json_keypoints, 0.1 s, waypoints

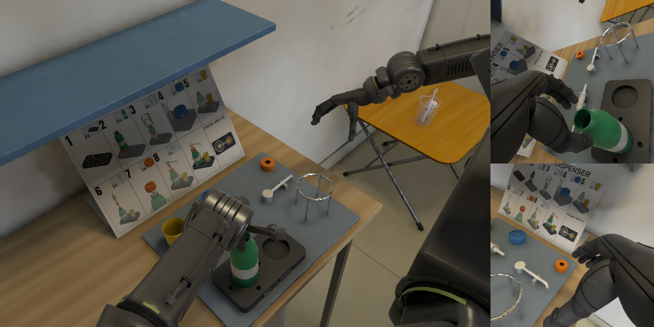R 426 -276 185, 3 48 -88, 100 5 6, 81, tips 13 -9 103, 18 88 104, 3 89 105, -11 89 102, -24 88 86. L 409 94 189, -1 -4 -100, -60 80 -2, 44, tips 13 -11 105, 19 -68 106, 5 -68 105, -9 -35 50, -18 -34 46. Base. Camera 121 422 800, 46 -55 -70, -78 -62 -3
{"right": {"points": [422.5, -333.2, 290.5, 375.6, -278.9, 182.0, 475.9, -273.4, 188.0], "thumb": [12.6, -9.3, 103.3], "index": [17.7, 87.9, 104.3], "middle": [3.3, 88.8, 105.3], "ring": [-10.5, 88.9, 102.2], "little": [-23.7, 87.8, 85.8]}, "left": {"points": [410.1, 98.2, 309.2, 389.5, 119.6, 188.6, 428.1, 68.0, 190.1], "thumb": [12.9, -10.9, 104.6], "index": [19.5, -68.1, 105.6], "middle": [5.4, -67.6, 105.1], "ring": [-8.7, -34.5, 50.1], "little": [-18.1, -33.8, 45.8]}, "base": [0.0, 0.0, 0.000]}

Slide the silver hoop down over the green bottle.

{"right": {"points": [421.0, -332.3, 282.6, 375.3, -273.4, 176.0, 475.6, -268.9, 182.9], "thumb": [12.5, -10.3, 103.3], "index": [17.8, 89.0, 104.3], "middle": [3.3, 89.6, 105.3], "ring": [-10.6, 89.9, 102.2]}, "left": {"points": [409.4, 98.3, 316.0, 388.7, 120.3, 195.3, 428.2, 67.6, 196.9], "thumb": [13.0, -9.7, 104.5], "index": [19.4, -69.0, 105.5], "middle": [5.4, -68.5, 105.0], "ring": [-8.8, -34.4, 51.7], "little": [-17.5, -32.8, 48.3]}, "base": [-0.1, -0.3, 0.000]}
